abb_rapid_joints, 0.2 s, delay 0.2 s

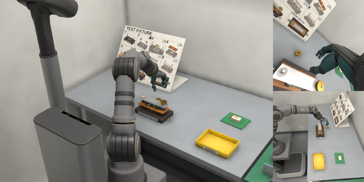R joints -33 29 -5 86 -34 41 64, 564 209 128, 1 0 -100, 97 -23 1, 40, tips 13 13 105, 20 65 105, 6 65 105. Torso joints 462. Base. Camera -611 -636 952, 66 56 -50, 62 -78 -5
MoveAbsJ [-32.9,29.2,-5.3,85.7,-33.7,41.0,63.6], vmax, fine, tool0;
g_MoveTo 40.0;
Set_thumb [12.6,12.9,104.9];
Set_index [19.7,65.4,105.4];
Set_middle [5.6,65.4,105.4];
Set_torso [461.9];
Set_base [0.0,0.0,0.0];

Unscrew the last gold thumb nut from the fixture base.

MoveAbsJ [-37.7,21.9,-11.5,98.8,-38.5,43.6,80.0], vmax, fine, tool0;
Set_thumb [12.4,12.8,104.9];
Set_middle [5.5,66.2,105.4];
